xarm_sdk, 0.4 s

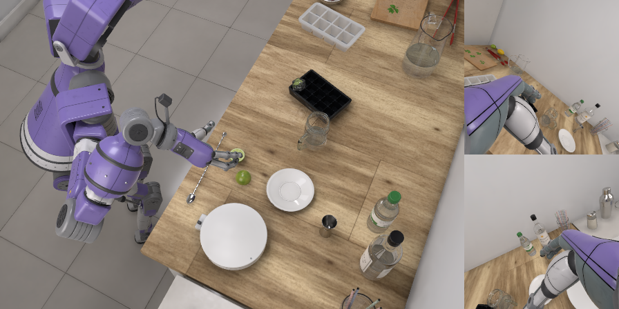R 370 -434 381, 72 35 -60, 31 -94 -18, 92, tips 15 -7 124, 23 100 126, 6 101 125, -10 40 66. L 502 64 411, -16 -89 -42, -99 13 10, 96, tips 15 12 123, 21 -106 124, 4 -106 125, -13 -107 122. Camera 265 -993 1336, 10 47 -88, 95 -31 -5
right.set_servo_cartesian([369.7, -434.5, 381.0, -163.6, -51.4, 5.2])
right.set_gripper_position(816)
right.move_thumb(15.0, -6.8, 124.4)
right.move_index(23.3, 99.9, 126.0)
right.move_middle(5.8, 100.8, 125.2)
right.move_ring(-10.3, 40.1, 65.7)
left.set_servo_cartesian([501.9, 63.5, 411.1, 166.8, -64.5, -85.3])
left.set_gripper_position(850)
left.move_thumb(15.0, 12.0, 123.1)
left.move_index(21.1, -105.6, 124.2)
left.move_middle(4.0, -106.2, 125.3)
left.move_ring(-12.6, -106.9, 121.5)

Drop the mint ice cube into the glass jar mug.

right.set_servo_cartesian([453.8, -403.5, 340.0, -163.0, -48.2, 3.3])
right.set_gripper_position(746)
right.move_thumb(15.0, -3.6, 123.9)
right.move_index(23.4, 95.5, 125.1)
right.move_middle(6.8, 95.7, 125.2)
right.move_ring(-10.3, 40.1, 66.7)
left.set_servo_cartesian([502.1, 63.5, 410.9, 166.7, -64.5, -85.3])
